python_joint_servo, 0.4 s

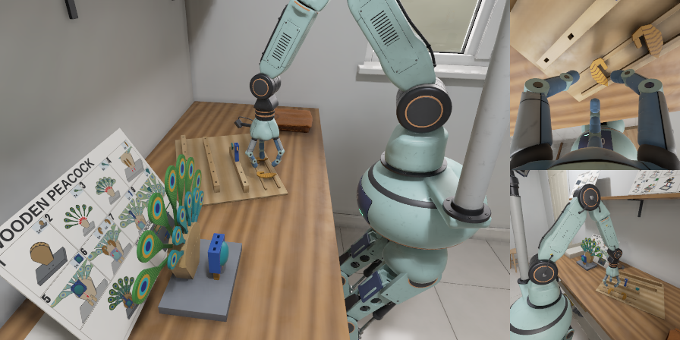R joints 14 25 122 5 26 118, 376 -95 78, -1 1 -100, -73 -69 0, 54, tips 0 -35 147, 30 17 147, -30 18 147. Torso joints 283. Base. Camera 312 805 595, 9 -85 -52, -99 -11 2
arm.servo_j([0.240, 0.437, 2.138, 0.088, 0.457, 2.066])
arm.gripper.move(0.054)
arm.move_thumb(0.000, -0.035, 0.147)
arm.move_index(0.030, 0.017, 0.147)
arm.move_middle(-0.030, 0.018, 0.147)
torso.move(0.283)
base.move(0.000, 0.000, 0.000)

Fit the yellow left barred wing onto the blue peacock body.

arm.servo_j([0.256, 0.469, 2.132, 0.084, 0.425, 2.105])
arm.move_middle(-0.031, 0.018, 0.147)
